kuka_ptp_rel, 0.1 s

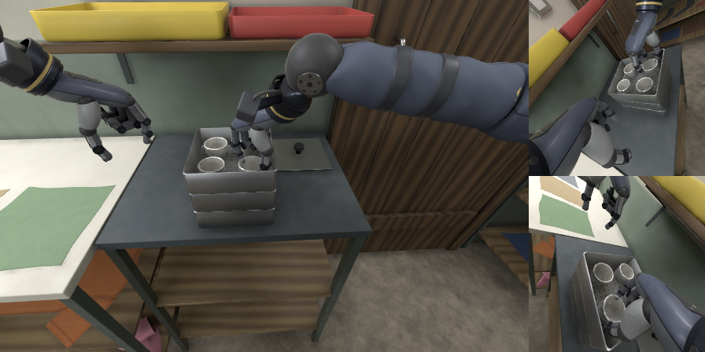R joints 109 27 -89 102 90 -63 31, 507 25 144, 0 0 -100, 67 75 0, 27, tips 15 18 124, 16 74 126, 6 45 64, -10 43 57, -22 41 52. L joints 97 63 -64 106 100 -83 5, 496 249 193, 0 0 -100, -75 66 0, 38, tips 15 -11 124, 15 -83 126, 6 -44 74, -10 -40 66, -21 -39 59. Torso joints 501. Base. Head 0 40. Camera 135 0 423, 77 0 -64, 0 -100 0

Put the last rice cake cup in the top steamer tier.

R: GRIP(12.3)
R: SET_thumb({thumb_x 0.1, thumb_y -3.0, thumb_z 0.0})
R: SET_index({index_x 0.0, index_y 3.0, index_z 1.0})
L: GRIP(38.2)
